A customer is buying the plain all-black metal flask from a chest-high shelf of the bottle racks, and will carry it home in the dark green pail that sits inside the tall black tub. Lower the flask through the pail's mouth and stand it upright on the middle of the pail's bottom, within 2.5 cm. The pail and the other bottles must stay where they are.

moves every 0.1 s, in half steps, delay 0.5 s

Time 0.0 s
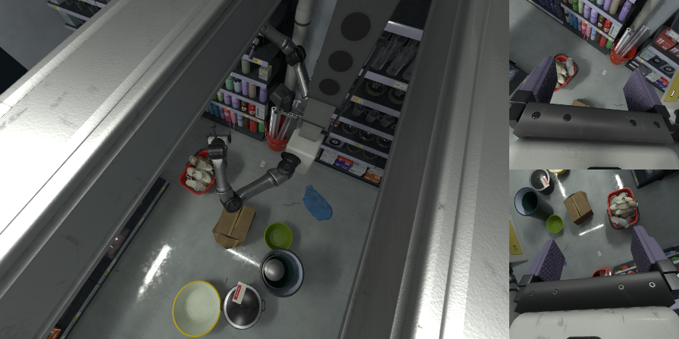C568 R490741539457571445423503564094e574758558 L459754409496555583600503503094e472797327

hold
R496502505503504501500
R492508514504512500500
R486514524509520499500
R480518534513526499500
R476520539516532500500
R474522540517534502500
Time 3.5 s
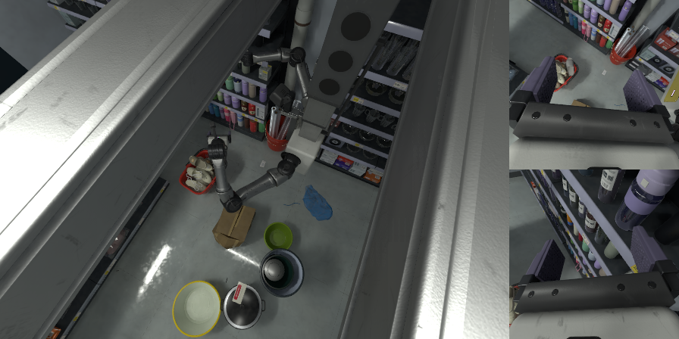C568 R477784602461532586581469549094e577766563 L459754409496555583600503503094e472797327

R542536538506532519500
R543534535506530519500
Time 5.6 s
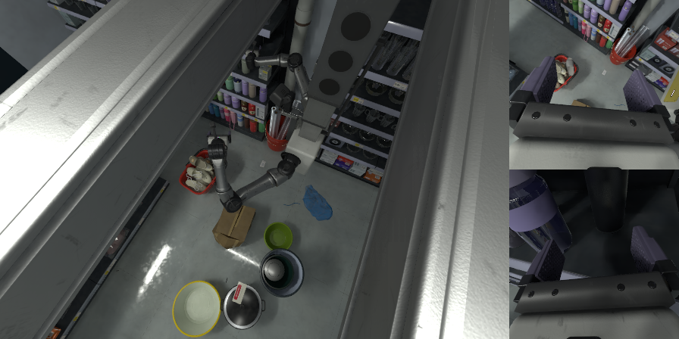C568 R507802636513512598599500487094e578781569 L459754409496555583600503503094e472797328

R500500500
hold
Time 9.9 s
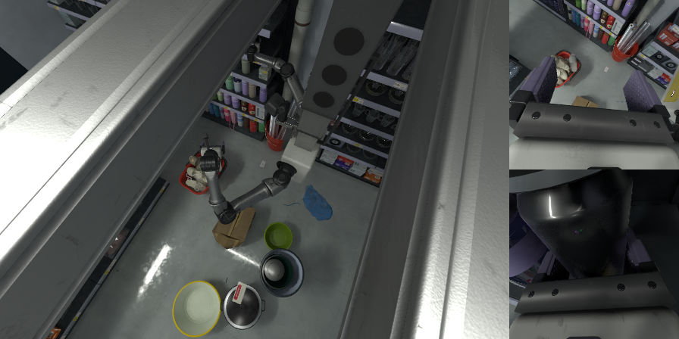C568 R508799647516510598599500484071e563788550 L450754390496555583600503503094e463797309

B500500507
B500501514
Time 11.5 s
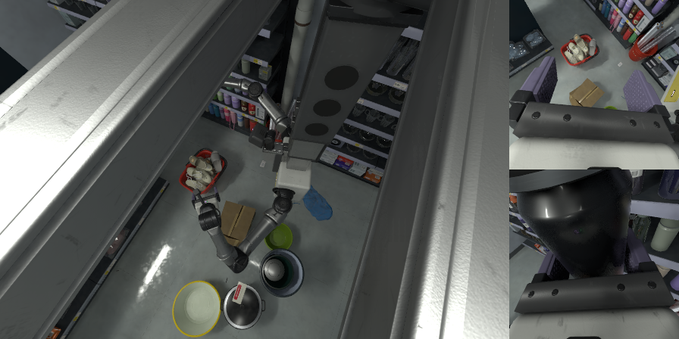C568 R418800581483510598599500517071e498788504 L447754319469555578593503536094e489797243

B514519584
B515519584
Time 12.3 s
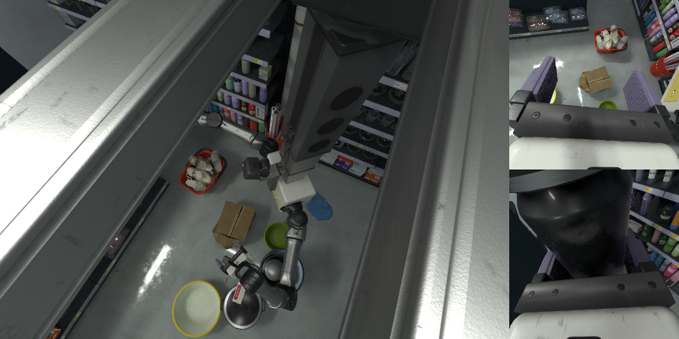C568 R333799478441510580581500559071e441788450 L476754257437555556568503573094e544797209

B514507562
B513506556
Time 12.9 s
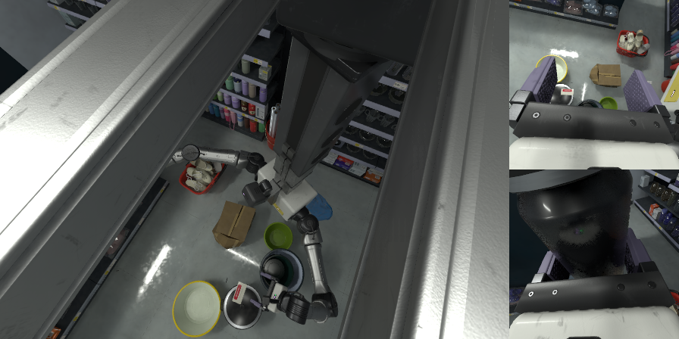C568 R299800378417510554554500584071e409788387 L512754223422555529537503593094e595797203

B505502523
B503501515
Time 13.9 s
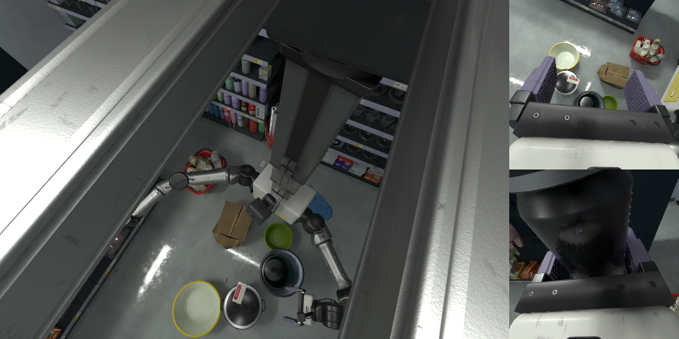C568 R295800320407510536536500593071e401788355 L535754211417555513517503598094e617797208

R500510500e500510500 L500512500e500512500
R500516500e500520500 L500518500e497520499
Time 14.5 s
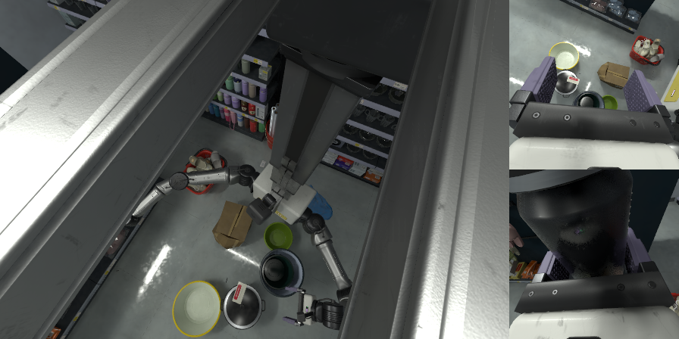C568 R295800320407510536536500593071e401788355 L535754211417555513517503598094e617797208

R500546500e500544500 L500548500e503546501
R500552500e500546500 L498554501e505548501
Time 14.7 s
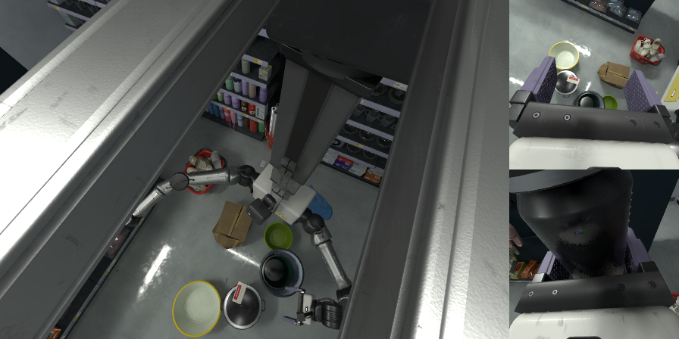C568 R295803320407510536536500593071e401791355 L535757212417555513517503598094e617801208

R500550500e500548500 L498552501e505548501
R498546501e500548500 L500548500e500546500
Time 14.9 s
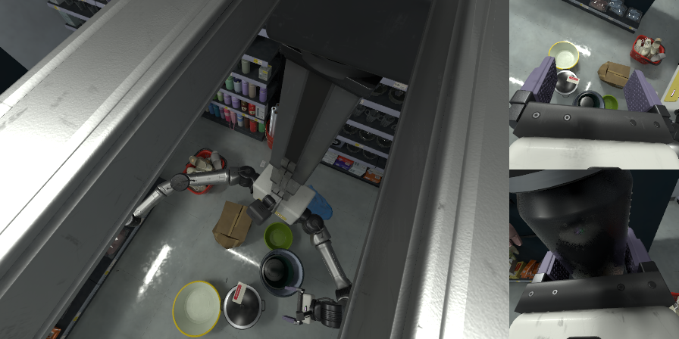C568 R295806320407510536536500593071e401795355 L535760211417555513517503598094e617805208

R498544501e500546500 L500544500e500546500
R499542498e500544500 L499544498e497544499
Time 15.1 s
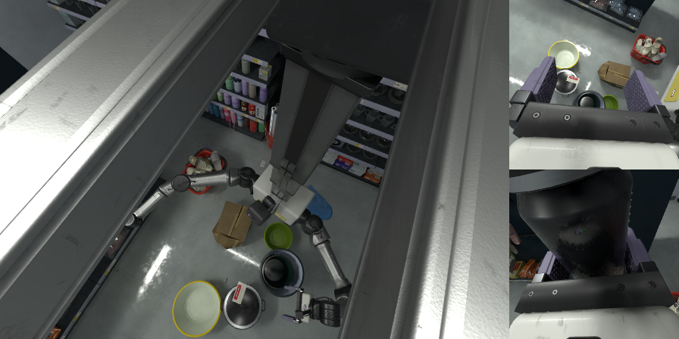C568 R295811320407510536536500593071e401800355 L535765211417555513517503598094e618810208

R499538498e500540500 L500540500e497540499
R500534500e500534500 L498536501e500536500
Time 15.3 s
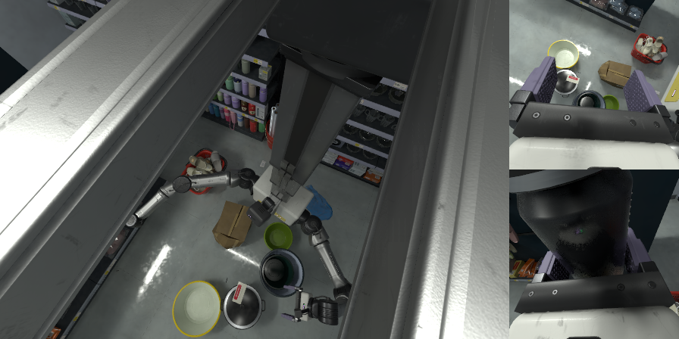C568 R295816320407510536536500593071e401803355 L535770211417555513517503598094e618813209

R500536500e500536500 L498536501e500536500
R500536500e500538500 L500538500e500538500
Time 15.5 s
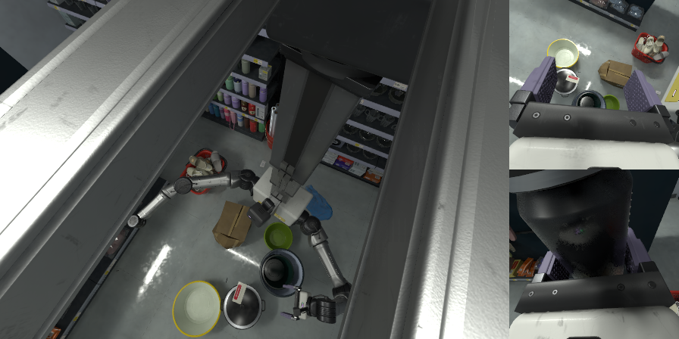C568 R295822320407510536536500593071e401811355 L535776211417555513517503598094e618820209

R500536500e500538500 L500538500e500538500
R500538500e500540500 L500540500e500540500
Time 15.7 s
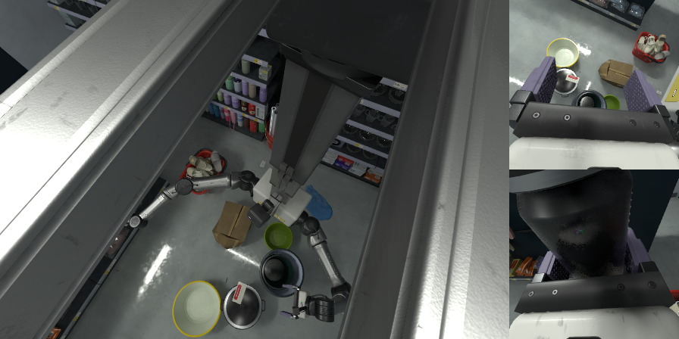C568 R295827320407510536536500593071e401815355 L535781211417555513517503598094e618825209

R500542500e500542500 L500544500e500544500
R500542500e500544500 L500544500e500544500
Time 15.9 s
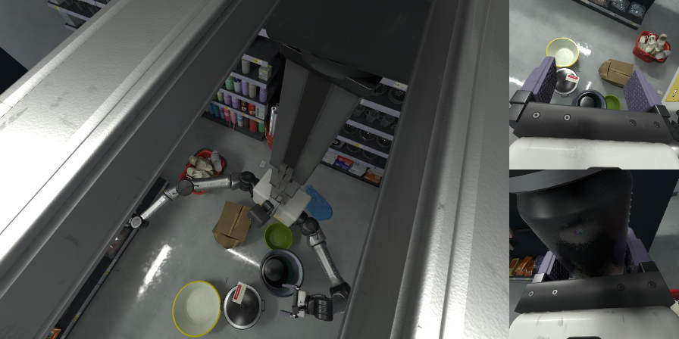C568 R295830320407510536536500593071e401817355 L535784212417555513517503598094e618827209

R499542498e500544500 L500544500e500544500
R498538501e500538500 L500538500e500538500
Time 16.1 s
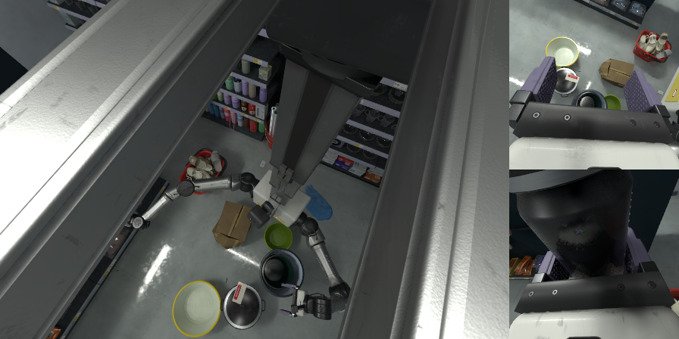C568 R295834320407510536536500593071e401821355 L535788212417555513517503598094e618831209

R498536501e500536500 L497536499e500536500
R500532500e500536500 L497536499e497536499
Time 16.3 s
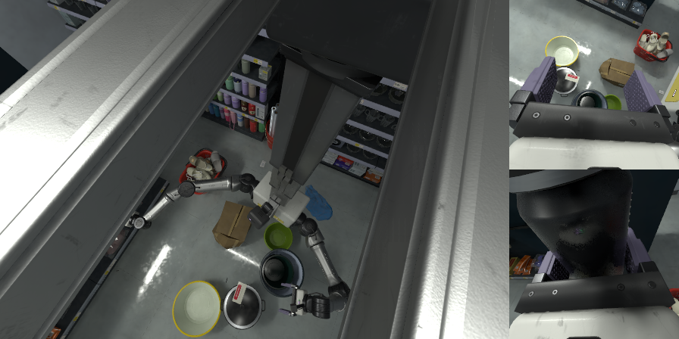C568 R295838320407510536536500593071e401825355 L535792212417555513517503598094e618835209

R500538500e500540500 L500540500e500540500
R499540498e500542500 L500542500e500542500
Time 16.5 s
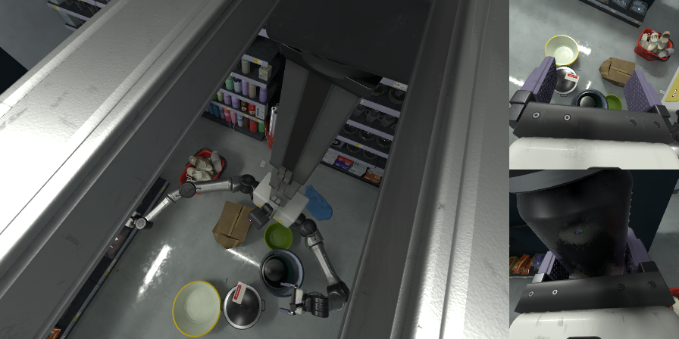C568 R295843320407510536536500593071e401830355 L535797212417555513517503598094e618840209

R500536500e500538500 L500536500e500538500
R498538501e500538500 L500538500e500538500
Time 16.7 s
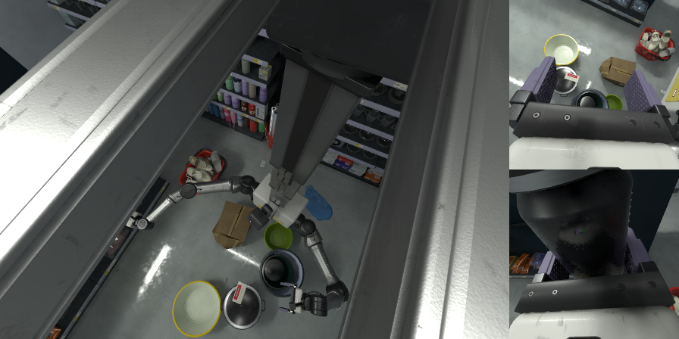C568 R295848320407510536536500593071e401835355 L535802212417555513517503598094e618844209

R498536501e500538500 L500538500e500538500
R500538500e500538500 L498540501e500538500
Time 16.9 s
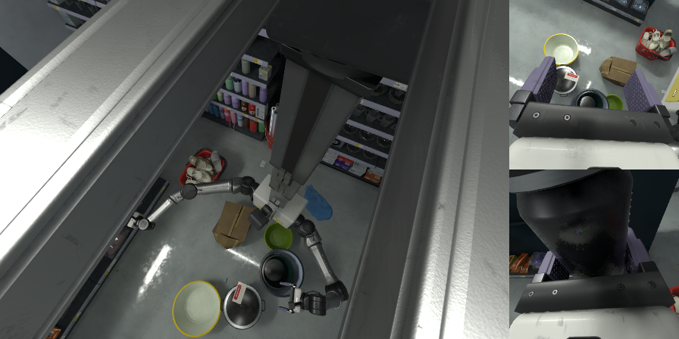C568 R295852320407510536536500593071e401841355 L535807211417555513517503598094e618850209

R499538498e500538500 L500540500e499540503
R500534500e500534500 L500534500e500534500
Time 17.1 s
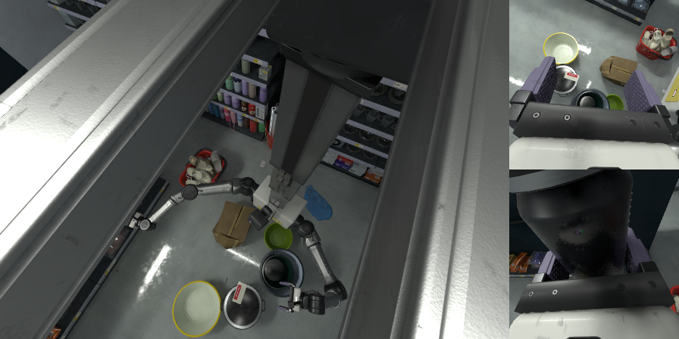C568 R295857320407510536536500593071e401845355 L535811211417555513517503598094e618855209

R500530500e500534500 L499532498e498534501
R500538500e500540500 L499540498e500540500
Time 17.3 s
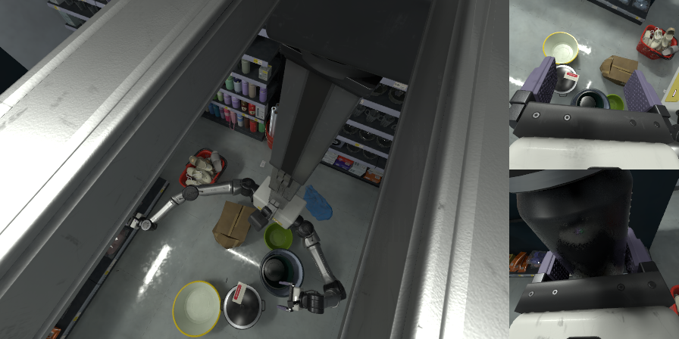C568 R295861320407510536536500593071e401849355 L535815211417555513517503598094e618859209

R500542500e500544500 L498544501e500544500
R500544500e500544500 L501544502e500544500
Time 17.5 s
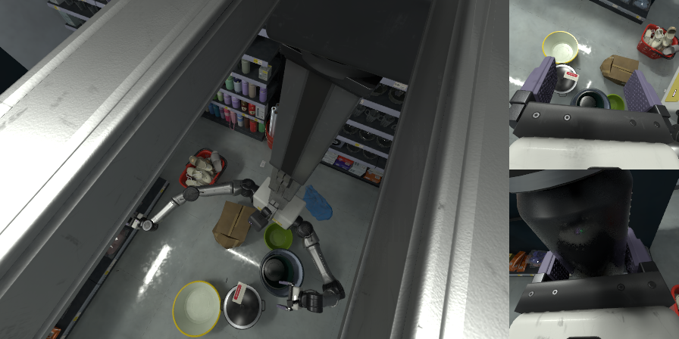C568 R295866320407510536536500593071e401854355 L535820212417555513517503598094e618863209

R498542501e500544500 L500544500e500544500
R497542499e500542500 L500544500e498544501
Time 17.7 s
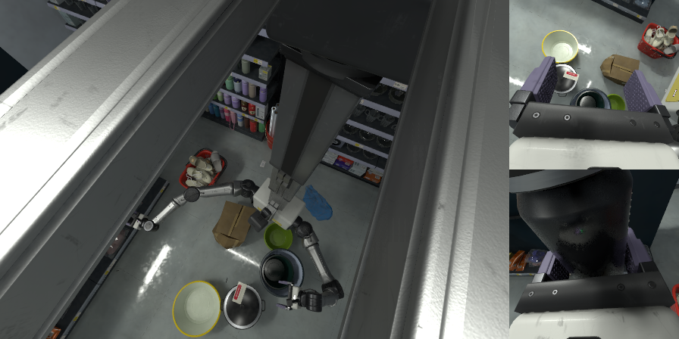C568 R295868320407510536536500593071e401855355 L535822212417555513517503598094e618865209

R499534498e500536500 L498536501e500536500
R500530500e500532500 L498530501e500530500
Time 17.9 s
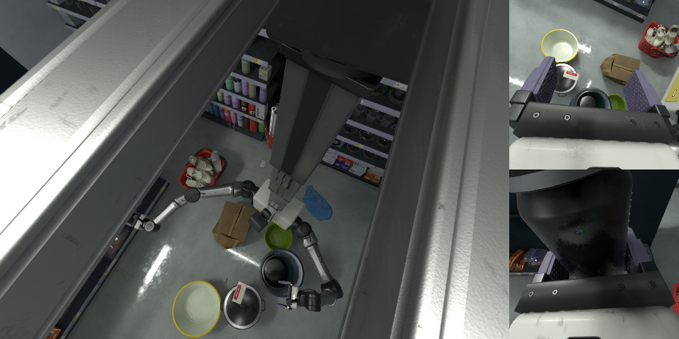C568 R295872320407510536536500593071e401859355 L535826211417555513517503598094e618869209

R500534500e500536500 L499536498e500536500
R500538500e500538500 L499540498e500540500
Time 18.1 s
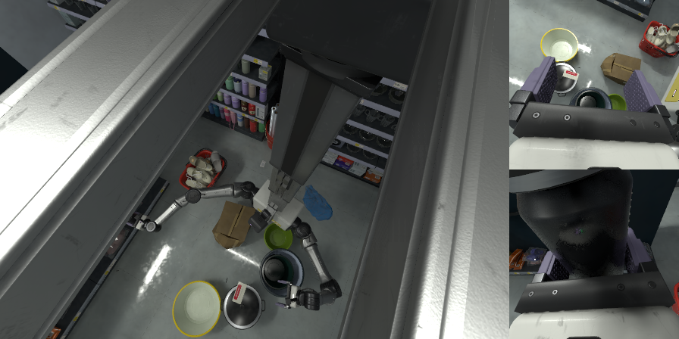C568 R295878320407510536536500593071e401867355 L535832212417555513517503598094e618876209

R500536500e500538500 L500538500e500538500
R500534500e500538500 L500536500e497538499
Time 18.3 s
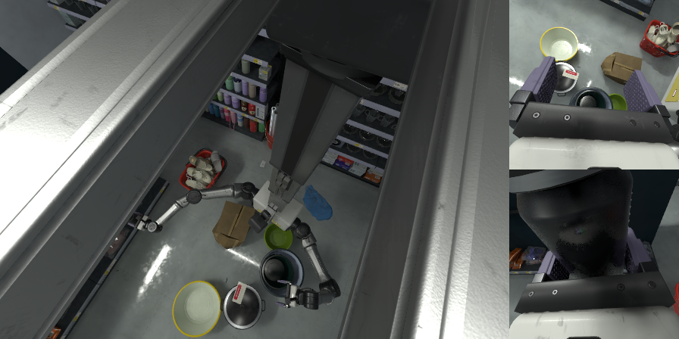C568 R295882320407510536536500593071e401869355 L535836211417555513517503598094e618879209

R498530501e502538499 L500532500e492536498
R497524499e502530499 L498524501e492530498
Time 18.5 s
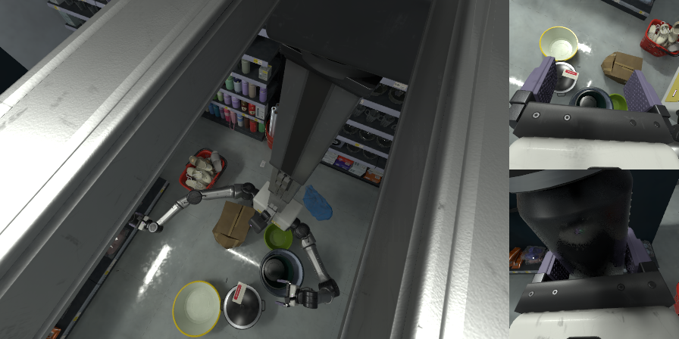C568 R295885320407510536536500593071e401872355 L535839212417555513517503598094e618882209

R499518498e500520500 L500518500e497520499
R499512498e500512500 L499512498e503512501
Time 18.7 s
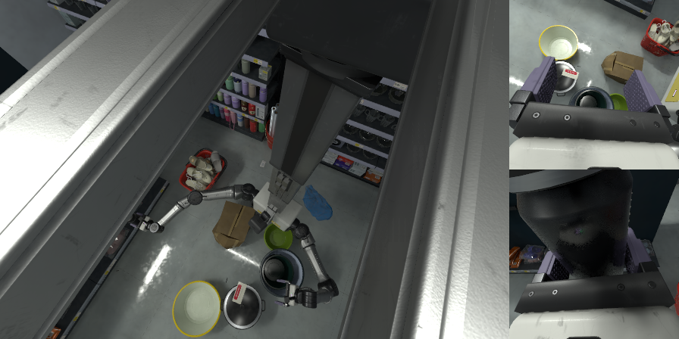C568 R295890320407510536536500593071e401877355 L535844211417555513517503598094e618886209

L499508498
hold
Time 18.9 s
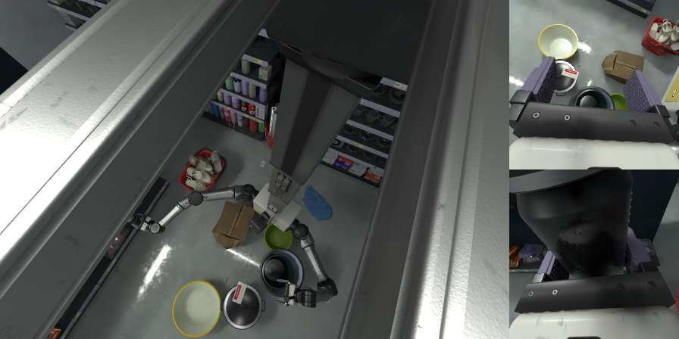C568 R295894320407510536536500593071e401881355 L535848211417555513517503598094e618891209

R500498500
hold
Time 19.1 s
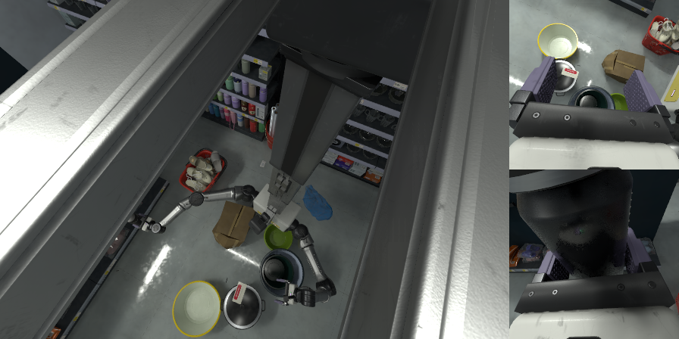C568 R295897320407510536536500593071e401885355 L535851212417555513517503598094e617895208

hold
R514504492501494497500
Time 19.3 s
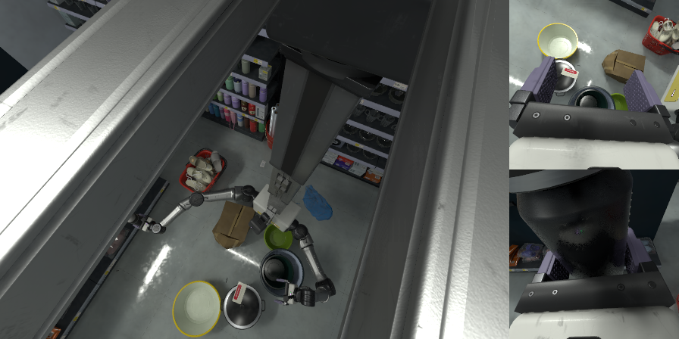C568 R295898320407510536536500593071e401886355 L535852211417555513517503598094e617895208

R533510481502486492500
R552518470504478486500
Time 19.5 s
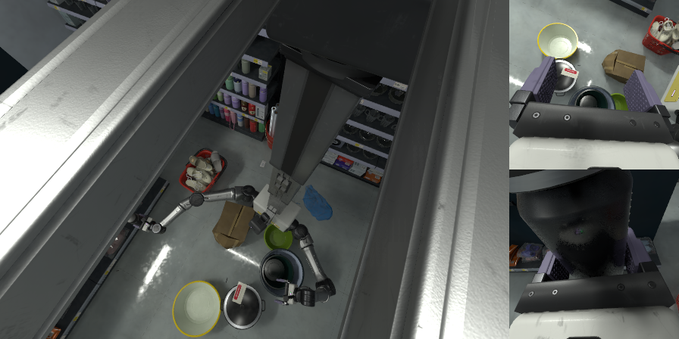C568 R295898320407510536536500593071e401886355 L535852211417555513517503598094e617895208

R567522464504472484500
R573524458504468484500
R576524456503466482500
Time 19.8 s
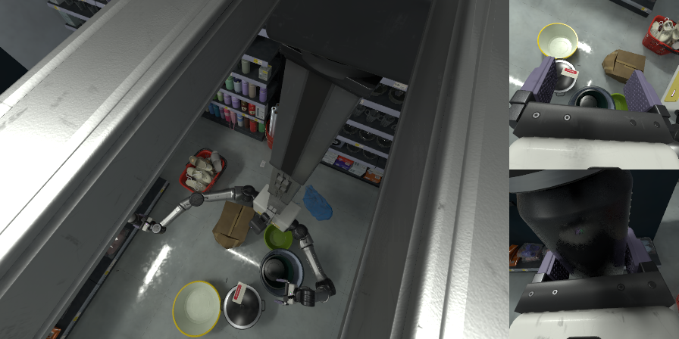C568 R295898320407510536536500593071e401886355 L535852211417555513517503598094e617895208

R578526455503466482500e506494550
R578526455505468481500e507492540
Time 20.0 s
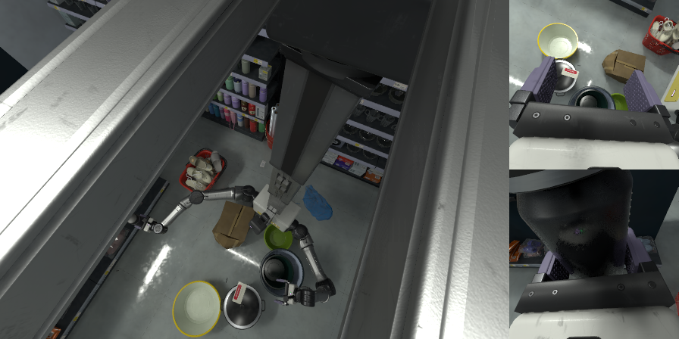C568 R300899317405513529529497596071e401883363 L535852211417555513517503598094e617895208

R578526455505468481500
R578524455503466482500e502516536
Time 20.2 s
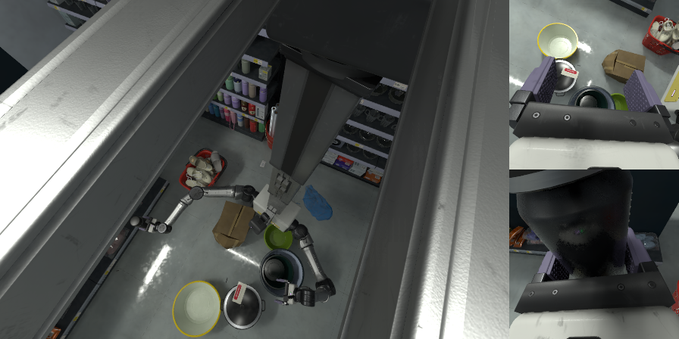C568 R308902313404518519518494598071e401882371 L535852211417555513517503598094e617895208

R581526456503466482500
R582526458505466481500
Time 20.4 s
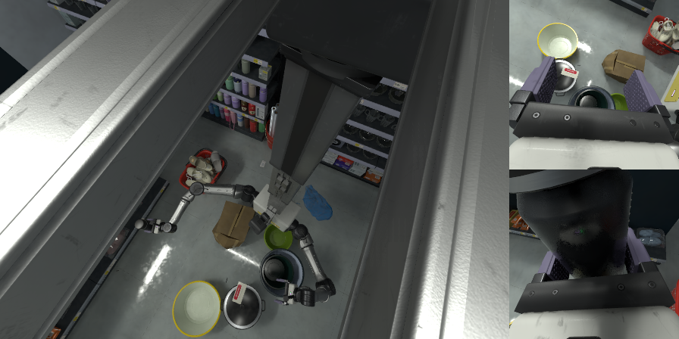C568 R316905309403525507505492600071e401882377 L535852211417555513517503598094e617896208

R584524457504466484500
R584526457504466484500e502500512
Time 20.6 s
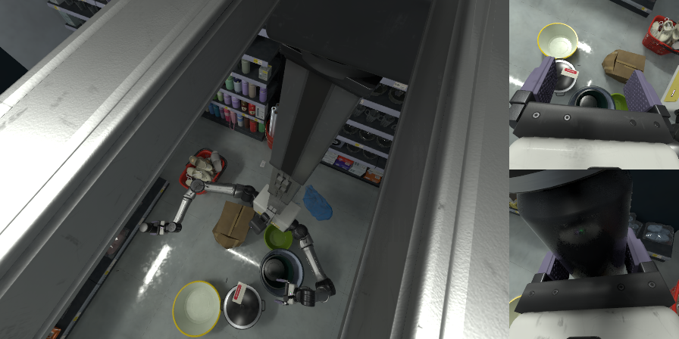C568 R325907304405531496493490599071e402881380 L535852211417555513517503598094e617895208

R586526457504466484500e502498508
R587524459504464486500e502500508
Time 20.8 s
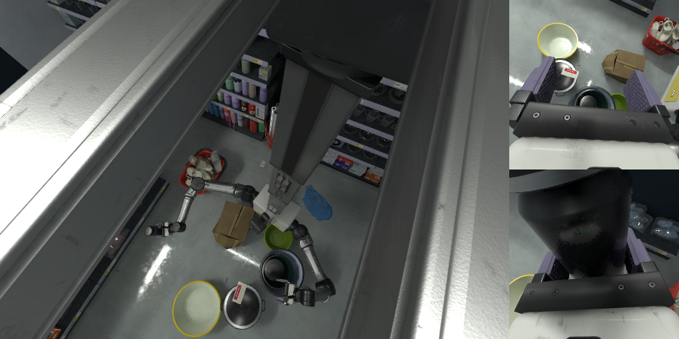C568 R333910300408537485480489597071e402884384 L535852211417555513517503598094e617896208

R590526460504464486500e501502511
R591526462504464486500e500502504
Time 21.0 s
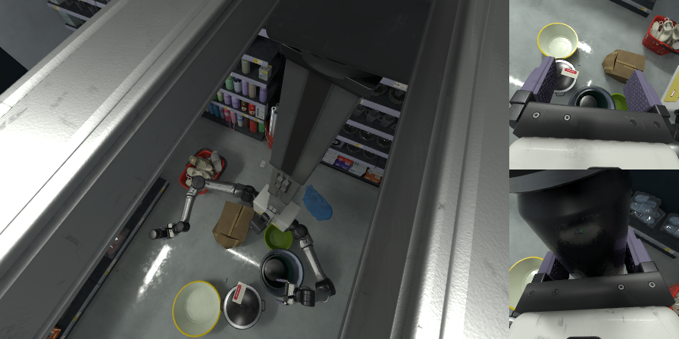C568 R342913295414544475467489594071e402884386 L535852211417555513517503598094e617896208

R592526463505464488500
R594526462503464489500
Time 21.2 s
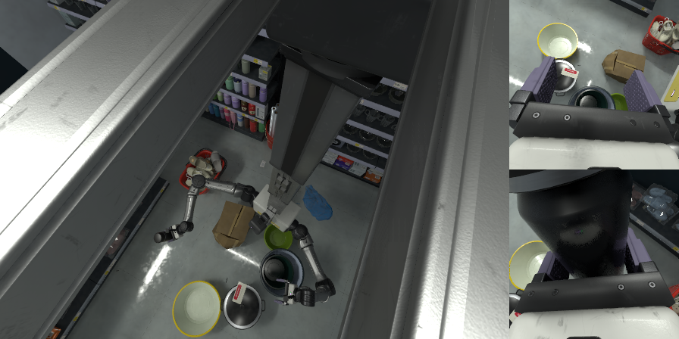C568 R352916291420549466455489589071e402884387 L535852211417555513517503598094e617896208

R596526463503462489500e499496494
R597526465502462492500e499494489
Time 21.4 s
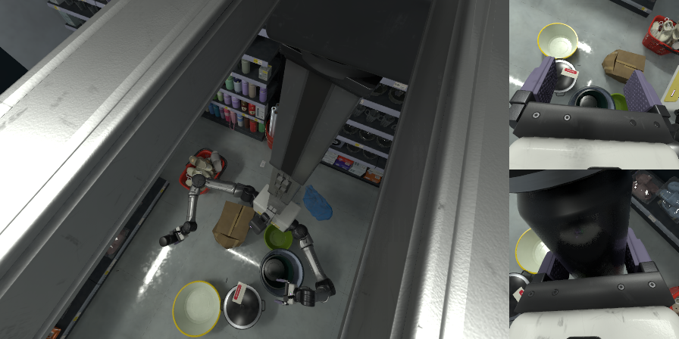C568 R361918287428553456444490582071e402884388 L535852211417555513517503598094e617896208

R597524468502462492500e498496485
R598526469502462492500e496500481 L498502501
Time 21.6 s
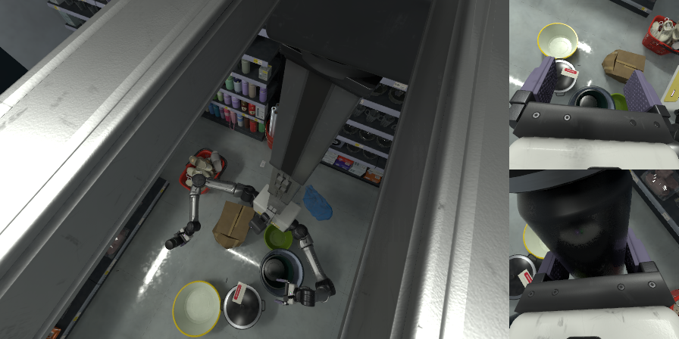C568 R369921284434556450435492576071e402884388 L535852211417555513517503598094e617896208

R598524469500462493500e496498477 L486514508501504497500
R600526470500462493500e496496472 L473532518501508495500
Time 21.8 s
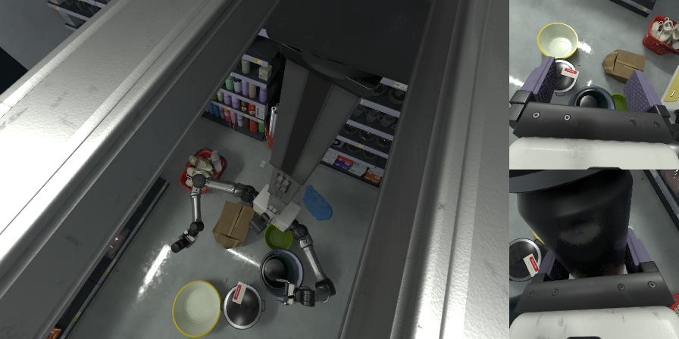C568 R379923280443560443426493567071e402885387 L535852211417555513517503598094e617896208

R599526471501462495500e495500464 L456552528504512491500
R598524474500462496500e496498461 L445566536506516490500
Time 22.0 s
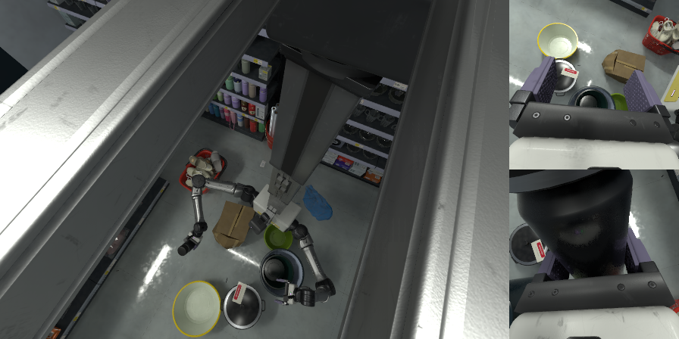C568 R389926277454562436417495556071e402884386 L535852211417555513517503598094e617896208

R598524474498462497500e495500459 L437572539505518488500
R600524477499462498500e496502454 L436574541505518488500
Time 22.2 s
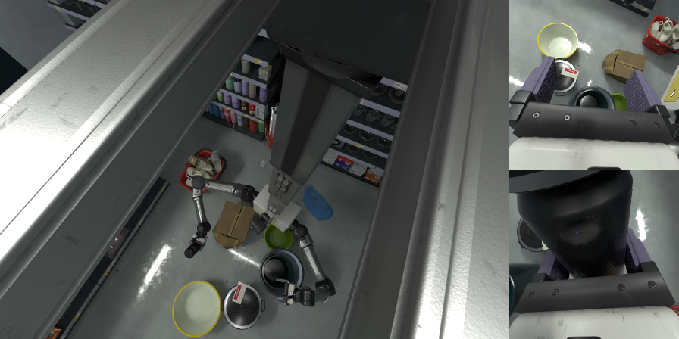C568 R402930273468564430408497540071e402884383 L535852212418555513517503598094e617896208

R601524479499462498500e498502448 L436576541505518488500
R601524479497462499500e497508446 L438576540505518488500
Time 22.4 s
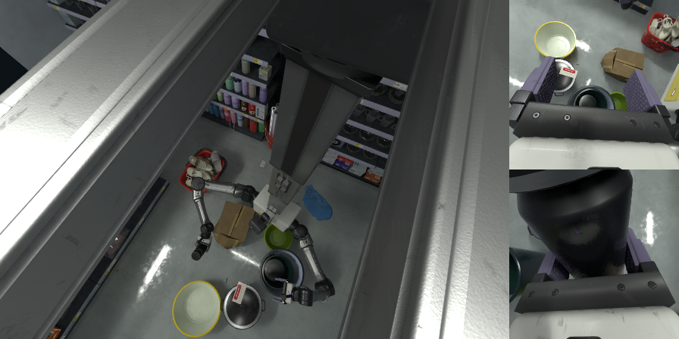C568 R413933270479565427404499527071e401884379 L531857214420557516521502598094e614898207

R599522480496464500500e498510444 L438574540506518487500
R600524482497462499500e503510434 L438574540506520487500
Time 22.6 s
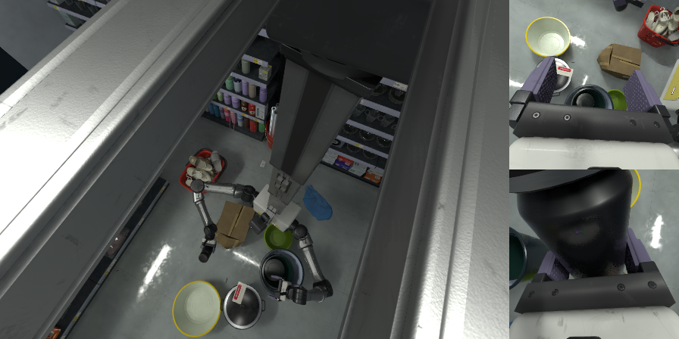C568 R421935268487565425401500517071e401883377 L526862217422559521526499597094e613899207

R600524482497462499500e506510430 L437574539504520486500
R597522481497464499500e508512429 L437576539504518486500
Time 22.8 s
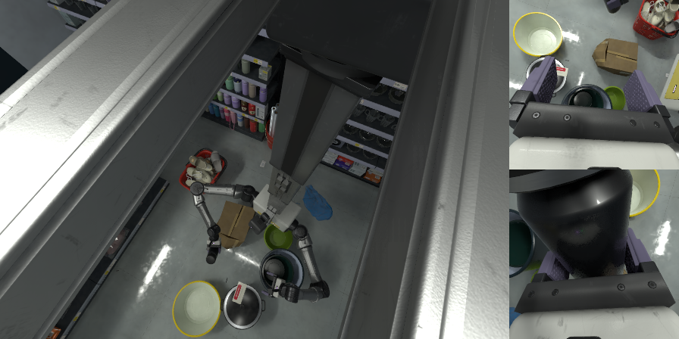C568 R435938265501565424400501499071e401884369 L517873222428563529534495594094e605904204

R585520484497468499500e509512435 L440574539505516488500
R571516487497472499500e511508443 L442574540506516490500
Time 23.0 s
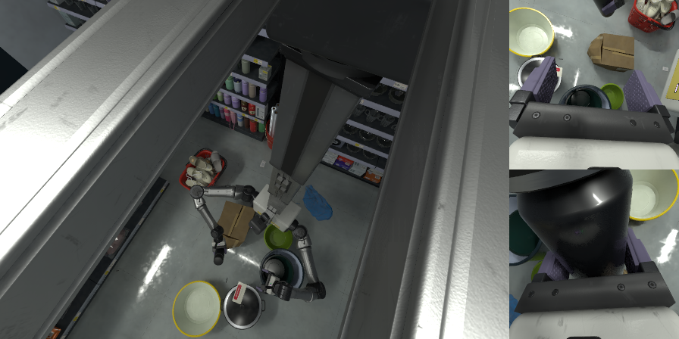C568 R446941263512564424401501485071e400885362 L511881227433566535540492591094e599907203

R552512491497480499500e510506457 L448576541504514491500
R532508496498488501500 L454576540503510494500
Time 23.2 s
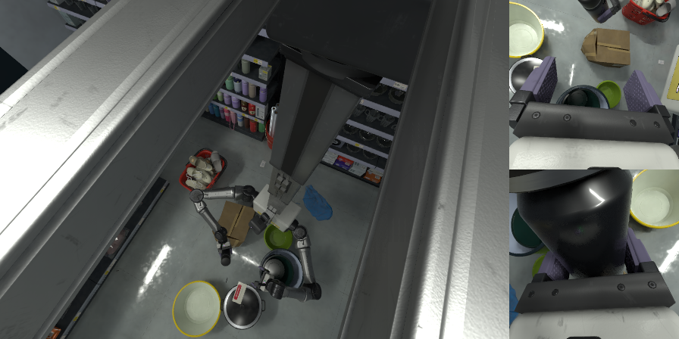C568 R457943261523563426404501471071e401886355 L504889231439568541546487588094e592911203

R515502498500494500500 L463572540
L471570537499502498500
